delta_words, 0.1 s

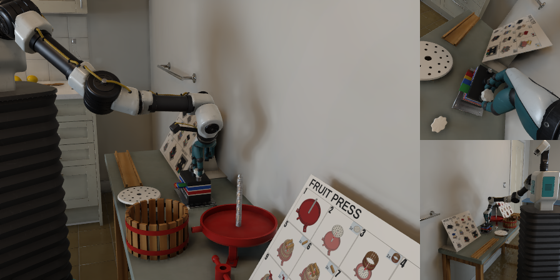R -31 475 1303, 0 100 0, -16 0 99, 27, tips 14 25 125, 25 67 126, 7 67 127, -10 40 66, -22 39 60. Base. Camera 596, 0 27 96, 100 -1 0

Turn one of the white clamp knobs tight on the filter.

R down 1 near 1 cw 8 close 15t502515495i498490497m499493495r500500497l501501498 B500500500
